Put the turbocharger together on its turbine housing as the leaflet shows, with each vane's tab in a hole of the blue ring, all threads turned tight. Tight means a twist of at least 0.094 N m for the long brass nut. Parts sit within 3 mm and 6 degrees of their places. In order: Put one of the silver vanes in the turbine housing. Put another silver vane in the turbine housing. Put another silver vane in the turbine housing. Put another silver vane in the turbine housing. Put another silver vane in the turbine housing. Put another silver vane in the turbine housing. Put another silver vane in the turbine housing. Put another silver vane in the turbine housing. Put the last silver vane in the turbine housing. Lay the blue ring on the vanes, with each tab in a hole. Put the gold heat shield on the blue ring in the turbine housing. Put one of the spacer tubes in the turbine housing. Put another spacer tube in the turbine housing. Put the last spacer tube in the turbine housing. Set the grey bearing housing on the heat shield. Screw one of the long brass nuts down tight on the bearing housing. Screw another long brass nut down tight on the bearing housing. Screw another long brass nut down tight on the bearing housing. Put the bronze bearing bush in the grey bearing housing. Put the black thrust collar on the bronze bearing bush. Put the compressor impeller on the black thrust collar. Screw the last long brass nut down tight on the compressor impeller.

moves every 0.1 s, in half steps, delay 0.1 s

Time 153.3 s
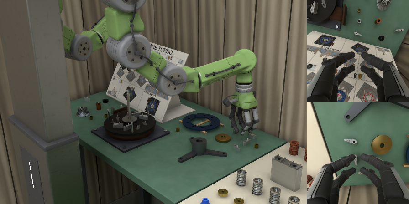C523 R575681589504600495443506582012t518486646i518514647m482513647r482487647e505615555 L467648686500600500423500563013t518514647i518485647m482486646r482514647e422608628

hold
R498498498498500500500
hold
R498498500
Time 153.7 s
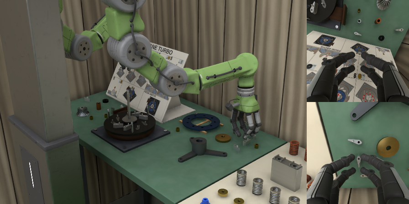C523 R576682589504600494442507581012t518486646i518514647m482513647r482487647e505615555 L467648687500600500423500563013t518514647i518485647m482486646r482514647e422608628

hold
hold
R500516500
R500532500502500498500
R498538500
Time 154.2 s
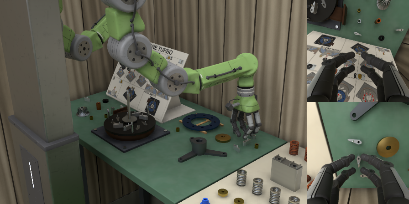C523 R576684589504600494442507581012t518486646i518514647m482513647r482487647e506615556 L467648686500600500423500563013t518514647i518485647m482486646r482514647e422608628

R498534500
R498520498
R498506498
hold
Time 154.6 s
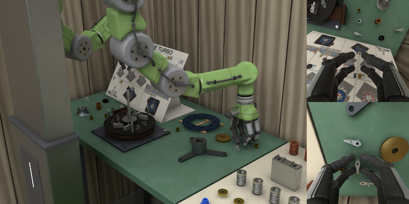C523 R576690589504600495442507581012t518486646i518514647m482513647r482487647e506616556 L467648687500600500423500563013t518514647i518485647m482486646r482514647e422608628

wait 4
R498498498
hold
hold
hold
